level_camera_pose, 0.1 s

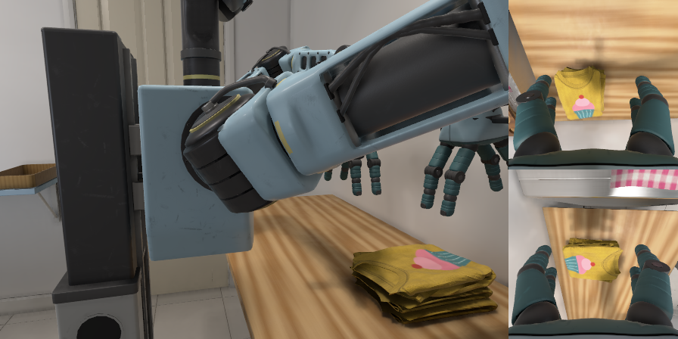R 329 119 465, 13 99 4, -96 14 -25, 112, tips 19 -66 131, 19 66 131, -19 66 131, -19 -66 131. L 189 129 619, 0 100 0, -17 0 99, 112, tips 18 66 131, 19 -66 131, -19 -66 131, -19 66 131. Base. Camera 1140, 0 17 99, 100 0 0
R582530366513599504404514475112t500500500i500500500m500500500r500500500 L547532405500600500483500599112t500500500i500500500m500500500r500500500 B500500500

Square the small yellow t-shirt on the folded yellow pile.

done
